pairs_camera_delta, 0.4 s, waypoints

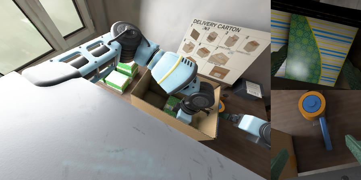R 404 132 359, 26 11 96, 86 44 -28, 110. L 201 157 459, -11 67 73, -52 59 -62, 100. Base. Head 31 57. Camera 575, 0 -54 -84

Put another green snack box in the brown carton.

R: position x=+0 y=+0 z=+0 | L: position x=+1 y=-6 z=-6 rotation rx=+0.5 ry=+0.2 rz=+0.0 grip=+10 | base forward=+0 left=+0 turn_left=+0.0 | head pan=-0.5 tilt=-0.2
